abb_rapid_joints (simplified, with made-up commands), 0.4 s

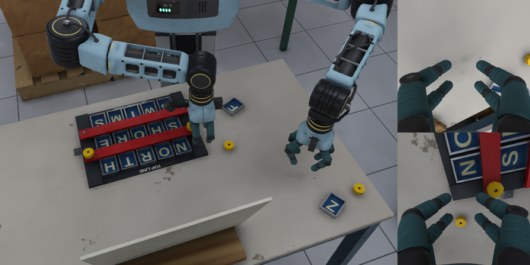R joints 90 9 -98 94 -91 83 78, 402 46 76, 0 -1 -100, -99 -12 0, 35, tips 18 -26 131, 19 26 131, -19 26 131, -19 -26 131. L joints 102 59 -114 96 96 -76 -79, 494 313 78, 0 -1 -100, 39 92 -1, 35, tips 19 26 131, 19 -26 131, -19 -26 131, -19 26 131. Torso joints 706. Base. Camera 1066 32 900, -63 1 -78, 1 100 0
T_ROB_R: MoveAbsJ [89.7,9.0,-97.7,93.8,-90.8,82.7,77.8], v10, fine, tool0;
T_ROB_R: g_MoveTo 35.3;
T_ROB_R: Set_thumb [18.0,-25.8,131.0];
T_ROB_R: Set_index [18.6,25.7,130.7];
T_ROB_R: Set_middle [-18.6,25.7,131.0];
T_ROB_R: Set_ring [-18.6,-25.6,130.9];
T_ROB_L: MoveAbsJ [102.4,59.3,-113.6,95.7,95.6,-76.3,-78.5], v10, fine, tool0;
T_ROB_L: g_MoveTo 35.4;
T_ROB_L: Set_thumb [18.5,25.8,131.0];
T_ROB_L: Set_index [18.6,-25.8,130.9];
T_ROB_L: Set_middle [-18.6,-25.6,131.0];
T_ROB_L: Set_ring [-18.6,25.8,130.9];
Set_torso [705.8];
Set_base [0.0,0.0,0.0];

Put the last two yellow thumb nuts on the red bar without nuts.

T_ROB_R: MoveAbsJ [86.6,-10.2,-98.6,75.3,-91.6,81.5,41.5], v300, fine, tool0;
T_ROB_R: Set_thumb [18.0,-26.2,130.6];
T_ROB_R: Set_index [18.6,25.5,130.7];
T_ROB_R: Set_middle [-18.6,24.9,131.0];
T_ROB_R: Set_ring [-18.6,-25.7,130.8];
T_ROB_L: MoveAbsJ [98.4,54.1,-114.7,63.6,102.4,-76.3,-73.7], v400, fine, tool0;
T_ROB_L: g_MoveTo 35.8;
T_ROB_L: Set_thumb [18.7,25.4,130.8];
T_ROB_L: Set_index [18.6,-26.2,131.1];
T_ROB_L: Set_middle [-18.6,-25.7,130.9];
T_ROB_L: Set_ring [-18.6,25.8,130.6];
Set_base [0.1,0.2,0.0];
